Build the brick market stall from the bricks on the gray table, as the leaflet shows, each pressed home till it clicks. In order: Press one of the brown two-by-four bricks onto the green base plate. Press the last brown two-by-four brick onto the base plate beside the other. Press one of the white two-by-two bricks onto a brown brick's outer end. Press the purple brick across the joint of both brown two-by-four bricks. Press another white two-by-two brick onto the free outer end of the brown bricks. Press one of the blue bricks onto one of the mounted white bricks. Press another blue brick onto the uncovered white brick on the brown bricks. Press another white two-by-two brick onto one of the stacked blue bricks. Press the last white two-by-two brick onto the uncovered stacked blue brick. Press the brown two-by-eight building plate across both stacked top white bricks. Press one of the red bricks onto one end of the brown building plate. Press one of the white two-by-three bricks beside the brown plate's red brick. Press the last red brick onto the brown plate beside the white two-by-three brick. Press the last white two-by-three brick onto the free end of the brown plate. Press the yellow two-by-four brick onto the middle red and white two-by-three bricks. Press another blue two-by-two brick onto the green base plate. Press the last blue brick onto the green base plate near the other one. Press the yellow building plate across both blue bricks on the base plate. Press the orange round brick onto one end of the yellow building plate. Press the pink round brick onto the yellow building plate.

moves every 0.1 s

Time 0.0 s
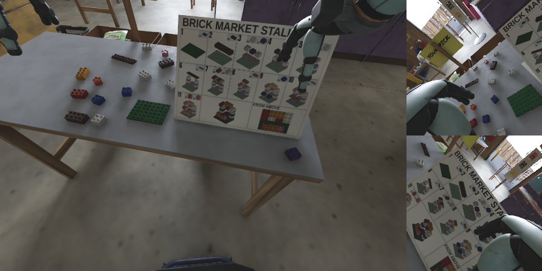C553 R543542323500600500492500600081t513490603i518589604m503590605e613515273 L438525316500600500508500400081t513510603i518411604m503410605e384515257

R500498499 L500498499
R500494498 L500494498e501492497
R500485497501500500500e499488497 L500485496501500500500e501480490
R501477496e498481495 L501477495e502472488
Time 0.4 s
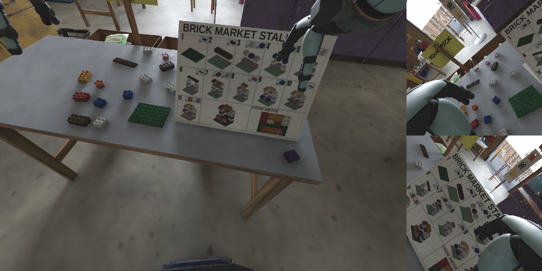C553 R543542324500600500492500600081t513490603i518589604m503590605e613515273 L438525317500600500509500400081t513510603i518411604m503410605e384513255

R500476496e498479496 L501476496e503472491
R500482499e497479496 L500481499e503474494
R500491502e498484498 L500491502e502482496
R500500503499500500500 L500500504499500500500e501494500
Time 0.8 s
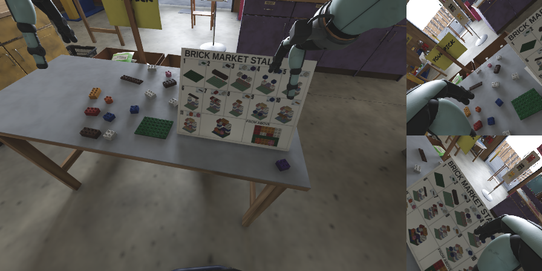C549 R542546331500600501492499600081t513490603i518589604m503590605e612518279 L437529324500600501509501400081t513510603i518411604m503410605e384514259

hold
hold
hold
hold
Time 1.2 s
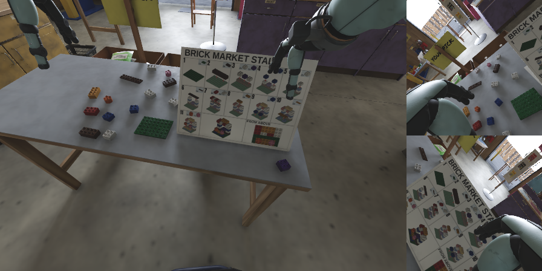C549 R542546331500600500492500600081t513490603i518589604m503590605e612518278 L437530324500600500509500400081t513510603i518411604m503410605e384513258

L493507500501501500500t500496501i500504501m500504500
L486520507500503500500t500490501i500510501m500510500
L479532513500504500500t500489501i500513501m500512500
L475539516500505500500t500488500i500512500m500512500
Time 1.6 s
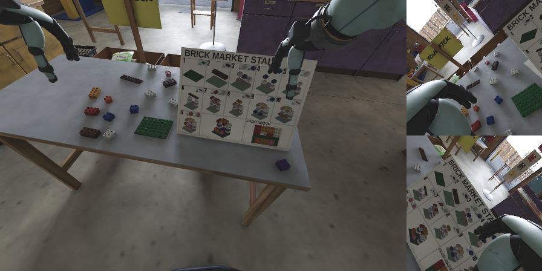C549 R542546331500600500492500600081t513490603i518589604m503590605e612518278 L430541329500600500504500400065t513500605i518423606m503421605e381519256

L473542517500505500500t500496500i500501500m500501500
L472542517501505500500t501481500i500510500m500506500
L472543516501506500500t500497500i500503500
L472544516501506500500t500487499i500508500
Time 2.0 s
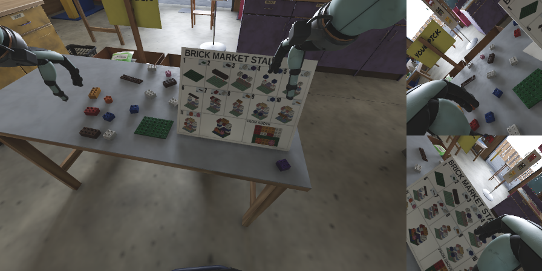C549 R542546331500600500492500600081t513490603i518589604m503590605e612518278 L418561337500600500495500400047t513489605i518430606m504428605e376528252

L472544517501505500500t499505500i500498500
L472544518501505500500
L472544518500506500500
L472544517500506500500
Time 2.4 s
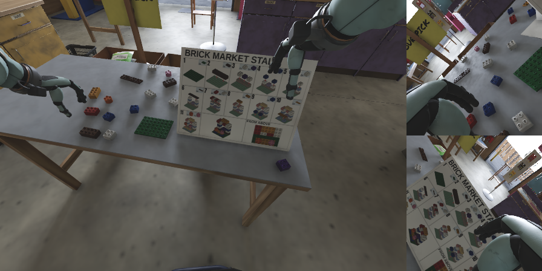C549 R542546331500600500492500600081t513490603i518589604m503590605e612518278 L405581345500600499486499401051t512492605i518429606m504429605e374537252

L474545516501505500500t500501499
L476545515501504500500
L481542512501503500500
L487537508501503501500e506519510
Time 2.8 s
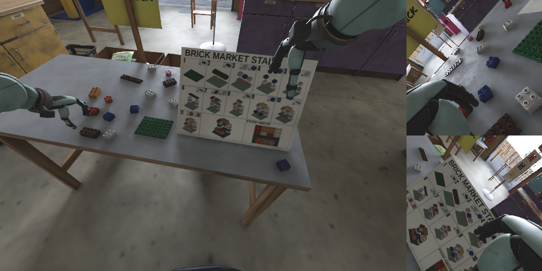C549 R542546331500600500492500600081t513490603i518589604m503590605e612518278 L395601351501600500480500402051t512493604i518429606m504429605e376548256

L494529504
L498520502
L500509500501500500500
L501502499
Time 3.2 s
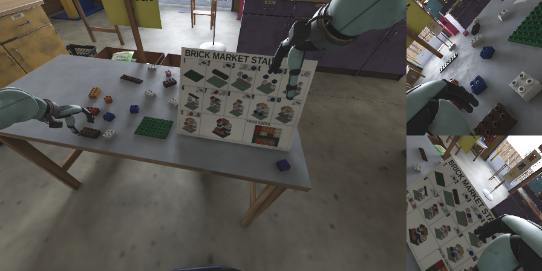C549 R542546331500600500492500600081t513490603i518589604m503590605e612518278 L393609352500600500479500402051t512493604i518429606m504429605e377553257

hold
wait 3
L501497499
L502496498
L502496498
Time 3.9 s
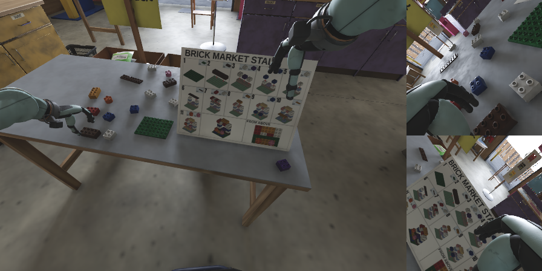C549 R542546331500600500492500600081t513490603i518589604m503590605e612518278 L393609352500600501479501402051t512493604i518429606m504429605e377553257

hold
hold
L501507500t500498500m500501500
L501515500t500494500i500503499m500505500
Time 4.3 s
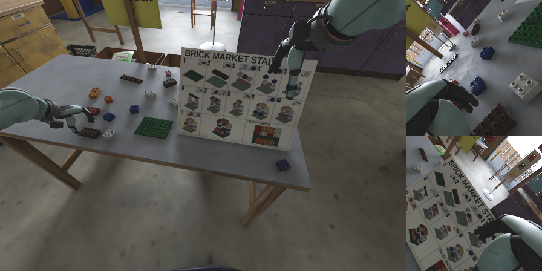C549 R542546331500600500492500600081t513490603i518589604m503590605e612518278 L394610352500600501479501402051t512492604i518429606m504429605e377554258

L500514499
L501508499t500495500i500505500m500505500
L501503499t500496500i500505500m500505500
Lt500496500i500505500m500505500
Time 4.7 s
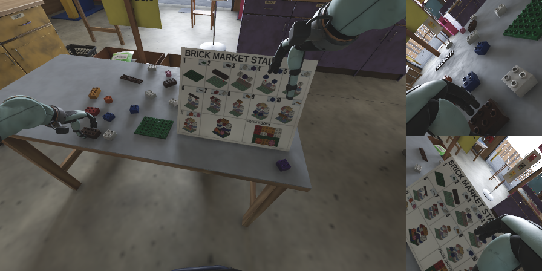C549 R542546331500600500492500600081t513490603i518589604m503590605e612518278 L394615352500600501479501402039t512486604i518434605m504435605e377556258

Lt500496500i500505500m500505500
L500498499499500500500t500497500i500505500m500505500
Lt500497500i500504500m500505500
L501498499t500497500i500505500m500505500
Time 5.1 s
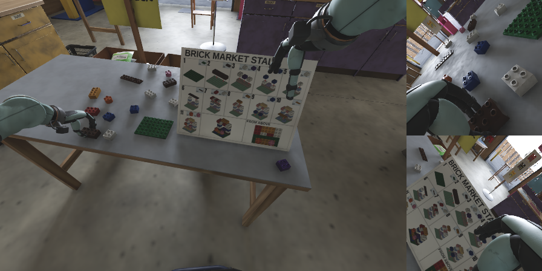C549 R542546331500600500492500600081t513490603i518589604m503590605e612518278 L394615352500600500479500402030t512483604i518440605m504441606e378556258

Lt500501500i500504500m500500499
Lt501500500i501500500m500501499
Lt501489498i500505499m500504499
Lt502478495i499511497m500508498
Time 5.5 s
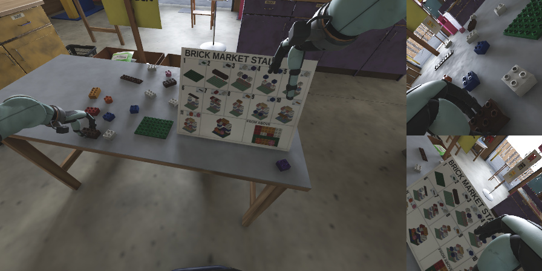C549 R542546331500600500492500600081t513490603i518589604m503590605e612518278 L394615352500600500479500402029t513483604i518442605m504442605e378556258

Lt502472491i499516495m500510497
hold
Li499517494m500511496
hold
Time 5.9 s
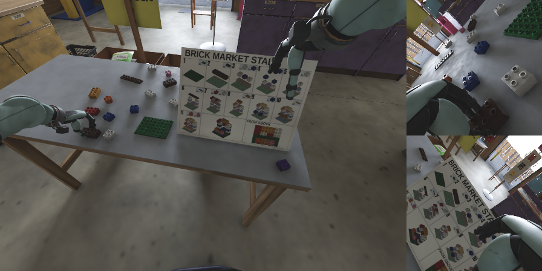C549 R542546331500600500492500600081t513490603i518589604m503590605e612518278 L394615352500600500479500402026t513481604i517442605m503442605e378556258

hold
L504486500
L510473501
L525469504499500502500
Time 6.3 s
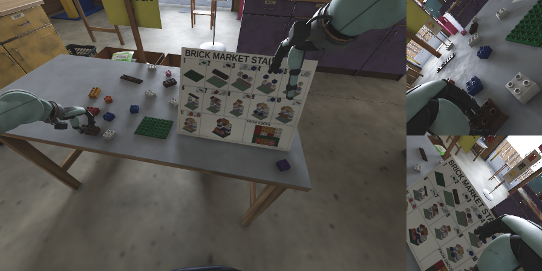C549 R542546331500600500492500600081t513490603i518589604m503590605e612518278 L396610353500600500479500402026t513481604i516442605m503443605e378553258

L540472509498500503500
L549479512497500503500
L554485513497501503500
L556490513497501503500
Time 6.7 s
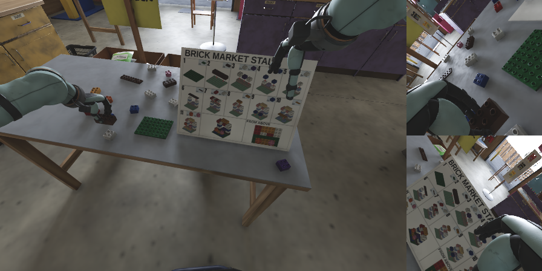C549 R542546331500600500492500600081t513490603i518589604m503590605e612518278 L415601358496600496478495403026t513481604i516442605m503443605e384550269

L556493513497500503500t501474491m501511496
L556496513498500503500e537498533
L556497513498501503500
L555499513498501503500
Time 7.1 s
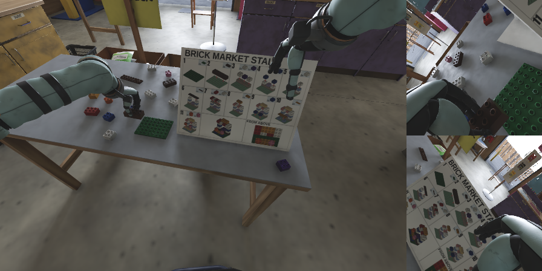C549 R542546331500600500492500600081t513490603i518589604m503590605e612518278 L440600365491599491478489403026t513481604i516442605m503443605e400550283

L553502513498500503500
L546509510498500502500
L536515507499501502500
L521519504t500474491i501517495
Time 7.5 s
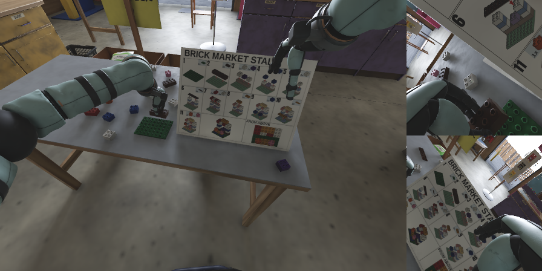C549 R542546331500600500492500600081t513490603i518589604m503590605e611517278 L460604370487598487478484404026t513481604i516442605m503443605e418552292

L508518501500500500500
L501511499
hold
L499499499
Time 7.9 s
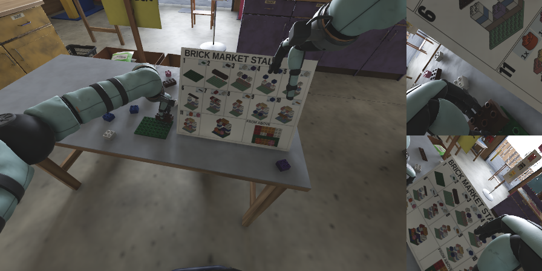C549 R542546331500600500492500600081t513490603i518589604m503590605e612518278 L463610371487598487478484404026t511481604i518443605m503443605e421555293

hold
hold
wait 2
L499498498t504473491i499515495
L498499498
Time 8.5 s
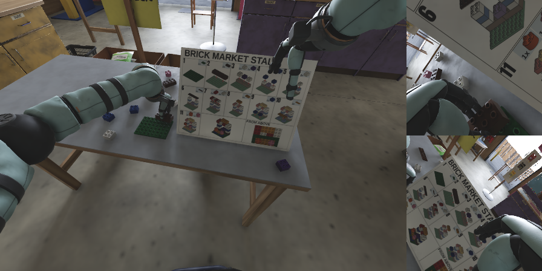C549 R542546331500600500492500600081t513490603i518589604m503590605e612518278 L463610371487598487478484404026t511481604i518443605m503443605e421555293

L498499498
hold
hold
L500500498501496501500
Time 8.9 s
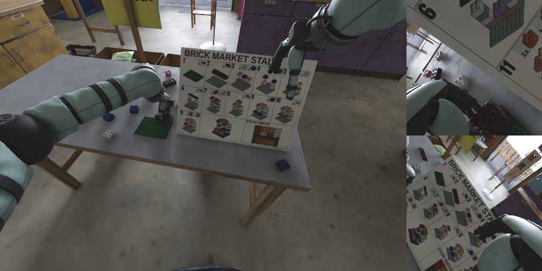C549 R542546331500600500492500600081t513490603i518589604m503590605e612518278 L462610371487598487479484404026t511481604i518443605m503443605e421555293

L501501497501493501500
L500502498501495501500
L500503498
L500502498
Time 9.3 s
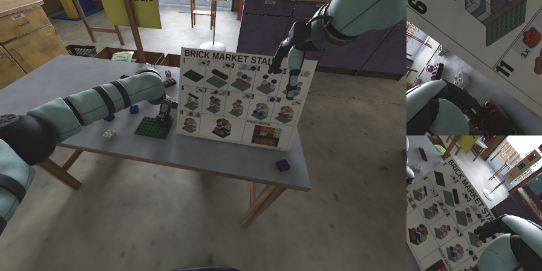C549 R542546331500600500492500600081t513490603i518589604m503590605e612518278 L463612370486598487485485402026t511481604i518443605m503443605e421555293

L499501499
L498500498
L498499497
L497498497t504473491
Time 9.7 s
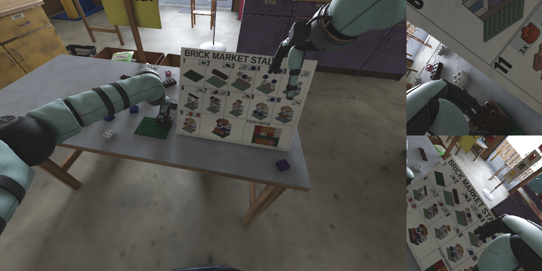C549 R542546331500600500492500600081t513490603i518589604m503590605e612518278 L462612370486598487485485402026t511481604i518443605m503443605e421556293

L497498497500500499500
L497499497503500496500
L496500496507501493500
L496501495508501491500
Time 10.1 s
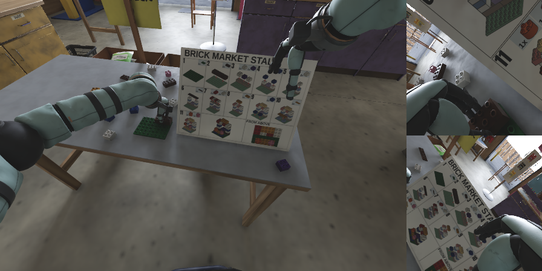C549 R542546331500600500492500600081t513490603i518589604m503590605e611518278 L461613369491599493484491402026t512481604i518443605m503443605e416557290

L496501496508500491500e481505492
L497502497505500494500
L499502498
L500502499
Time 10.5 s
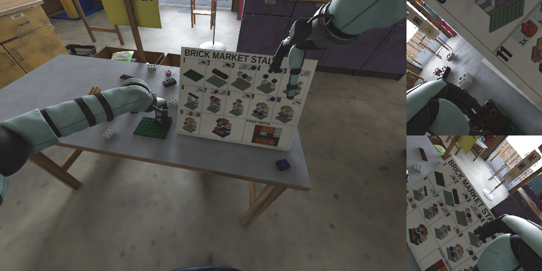C549 R542546331500600500492500600081t513490603i518589604m503590605e612517278 L461613369500600501483501401026t512481604i518443605m503443605e410558288

hold
hold
Lt506463484i498523491m501515494
L500503499t506459480i498525489m501517493
L499504499t507458479i500527488m501519492
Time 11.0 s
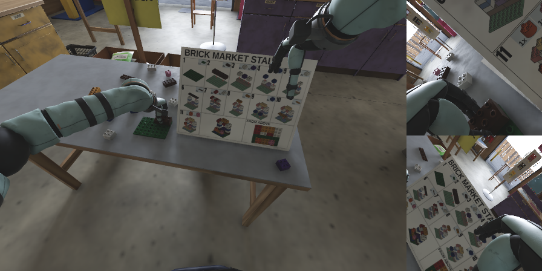C549 R542546331500600500492500600081t513490603i518589604m503590605e612518278 L461613369500600500483500401025t512481604i517444605m504443605e410558288

L499506499
L500510499t506458479
L499513499
L499512499
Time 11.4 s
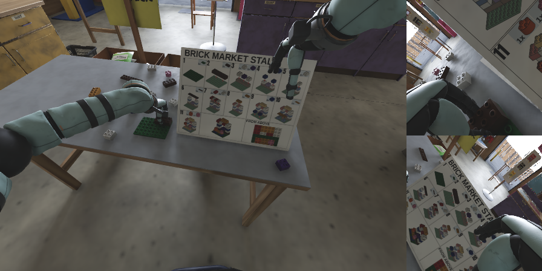C549 R542546331500600500492500600081t513490603i518589604m503590605e611518279 L461614370501600501483501402025t512481604i515444605m504444605e410559289

Li501527488m500517493
hold
hold
R499489501500501500500 L499504498t504466487i499521492m500513496
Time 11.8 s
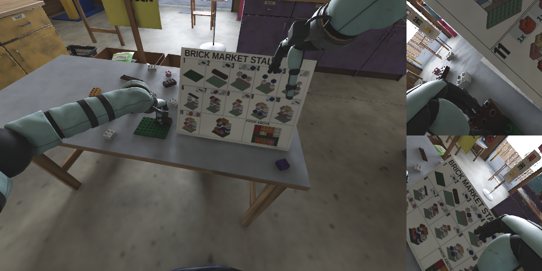C549 R542546331500600500492500600081t513490603i518589604m503590605e611518280 L460614370501600501483501401025t512481604i518444605m504444605e411559289

R499479502500502500500 L500498498t501488497i499507498m500505499
R499474504500505500500 L500497498t500501500i499500500m500500499
R499474504500509500500 Lt500501500i499499500m500499500
R499483504500510500500 L499497498t500501500i500498500m500498500
